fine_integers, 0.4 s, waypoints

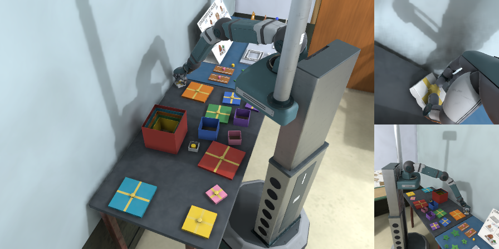R 730 14 16, 5 -8 -100, 99 12 4, 6, tips 18 32 106, 18 61 108, 7 44 67. Base. Camera -520 913 1213, 56 -42 -71, -63 -78 -4
73030,1392,1590,20254,22753,-434,560,1766,3175,10628,1832,6079,10786,654,4391,6688,0,0,0

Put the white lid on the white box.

68229,4372,6422,19534,23235,-456,0,1724,3400,10483,1894,5689,10605,655,4391,6331,0,1,0
